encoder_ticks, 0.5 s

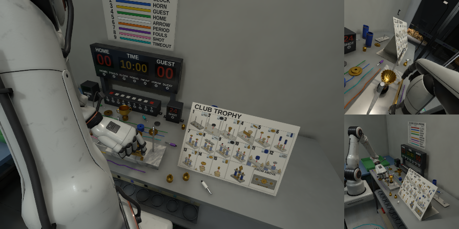R joints -46 17 128 -60 81 141, 403 139 85, 16 -10 -98, -2 -100 9, 65, tips 21 7 177, 22 123 178, 9 64 89, -14 61 79, -31 60 72. Torso joints 574. Base. Camera 17 -106 634, 77 16 -62, 27 -96 8
1521,2243,3506,1369,2970,3652,65,21,7,177,22,123,178,9,64,89,-14,61,79,-31,60,72,574,0,0,2048

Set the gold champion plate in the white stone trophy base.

1531,2230,3517,1388,2935,3658,50,22,23,177,22,107,178,9,64,89,-15,62,79,-31,60,72,574,0,0,2048
